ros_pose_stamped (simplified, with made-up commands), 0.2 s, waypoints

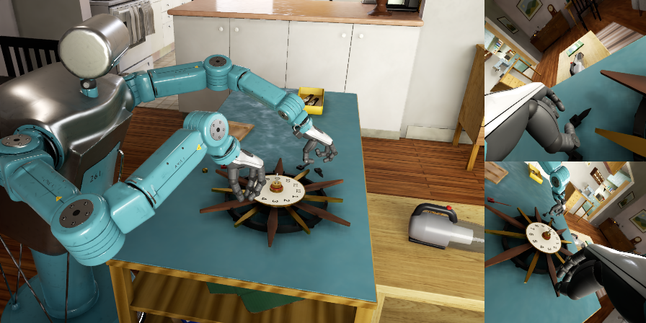R 617 -101 143, 0 0 -100, 71 70 0, 7, tips 15 36 124, 24 58 125, 6 57 125. L 776 315 26, 0 0 -100, -91 -41 0, 17, tips 17 -24 106, 17 -69 107, 6 -44 74. Base. Camera 772 -893 655, -18 87 -47, 98 21 1
right_pose: {position: {x: 0.6173, y: -0.1012, z: 0.1427}, orientation: {x: -0.386, y: -0.922, z: 0.002, w: 0.000}}
right_gripper: {position: 0.0065}
right_thumb: {thumb_x: 0.0150, thumb_y: 0.0359, thumb_z: 0.1242}
right_index: {index_x: 0.0241, index_y: 0.0577, index_z: 0.1252}
right_middle: {middle_x: 0.0060, middle_y: 0.0571, middle_z: 0.1247}
left_pose: {position: {x: 0.7762, y: 0.3153, z: 0.0265}, orientation: {x: 0.840, y: -0.542, z: 0.000, w: 0.002}}
left_gripper: {position: 0.0170}
left_thumb: {thumb_x: 0.0170, thumb_y: -0.0244, thumb_z: 0.1060}
left_index: {index_x: 0.0172, index_y: -0.0692, index_z: 0.1072}
left_middle: {middle_x: 0.0062, middle_y: -0.0437, middle_z: 0.0739}
base: {forward: 0.0000, left: 0.0000, turn_left: 0.000}

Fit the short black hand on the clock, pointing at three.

right_gripper: {position: 0.0063}
right_thumb: {thumb_x: 0.0150, thumb_y: 0.0360, thumb_z: 0.1238}
right_index: {index_x: 0.0242, index_y: 0.0579, index_z: 0.1253}
right_middle: {middle_x: 0.0059, middle_y: 0.0574, middle_z: 0.1248}
left_pose: {position: {x: 0.7771, y: 0.3156, z: 0.0194}, orientation: {x: 0.843, y: -0.538, z: -0.004, w: -0.001}}
left_gripper: {position: 0.0169}
left_thumb: {thumb_x: 0.0169, thumb_y: -0.0242, thumb_z: 0.1061}
left_index: {index_x: 0.0171, index_y: -0.0693, index_z: 0.1073}
left_middle: {middle_x: 0.0059, middle_y: -0.0437, middle_z: 0.0749}
